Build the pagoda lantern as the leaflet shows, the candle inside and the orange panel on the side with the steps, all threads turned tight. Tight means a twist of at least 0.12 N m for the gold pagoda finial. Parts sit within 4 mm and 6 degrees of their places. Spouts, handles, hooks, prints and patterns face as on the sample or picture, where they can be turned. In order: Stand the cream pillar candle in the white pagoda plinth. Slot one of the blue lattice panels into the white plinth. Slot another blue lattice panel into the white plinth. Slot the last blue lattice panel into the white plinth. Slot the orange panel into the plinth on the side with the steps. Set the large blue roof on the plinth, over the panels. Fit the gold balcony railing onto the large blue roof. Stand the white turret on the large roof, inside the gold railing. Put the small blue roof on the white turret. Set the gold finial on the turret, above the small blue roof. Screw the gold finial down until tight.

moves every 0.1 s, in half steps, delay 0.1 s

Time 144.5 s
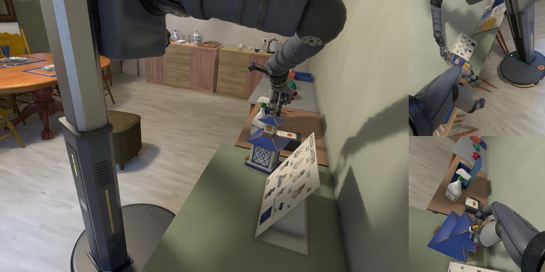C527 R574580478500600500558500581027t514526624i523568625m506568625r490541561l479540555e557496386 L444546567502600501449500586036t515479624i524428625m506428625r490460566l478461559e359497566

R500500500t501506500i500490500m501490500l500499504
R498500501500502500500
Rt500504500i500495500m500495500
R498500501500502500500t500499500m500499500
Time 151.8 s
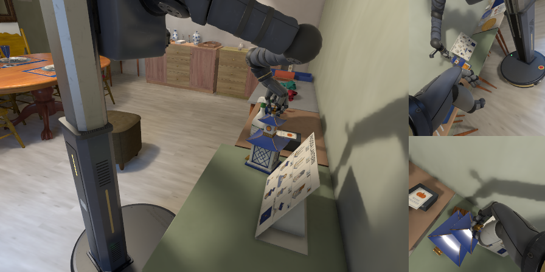C527 R574581479500600500593500464008t511535623i524554624m507562625r490543556l478541551e561510411 L444546567502600501449500586036t515479624i524428625m506428625r490460566l478461559e359497566

hold
hold
R500502500500478500500t510521492i498493497m498486494
R499504498500456500500t504509498i499497499m499494498
R497500497501460502500t499500500i500501500m500501500
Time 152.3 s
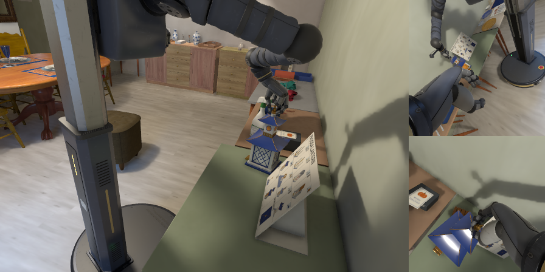C527 R574581479501600500595499470008t513534623i524555624m507561625r490543556l478541551e561510410 L444546567502600501449500586036t515479624i524428625m506428625r490460566l478461559e359497566

R500496497501474502500t499498500i500501500m501502500
R500496500500488500500t499498499i500502499m501504500
R500498500t500497500i500502500m501504500
Rt501490500i501513500m500510500r500500503l500499502
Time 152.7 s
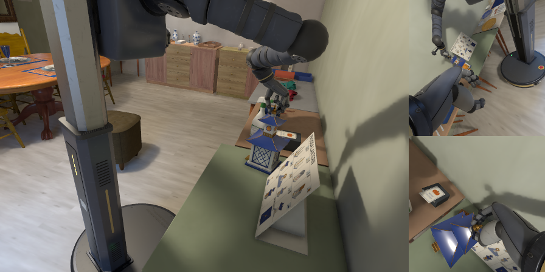C527 R574580478500600500600500491014t512531623i524558625m507564625r490543556l478541551e561508404 L444546567502600501449500586036t515479624i524428625m506428625r490460566l478461559e359497566

R500498500500500500500t502491501i500514501m500507500r500499503l501498505
Rt502493501m499505500r500498507l500499504
R502500499r500499504
Rt501504500i499498500m499498500r500499506l500499504
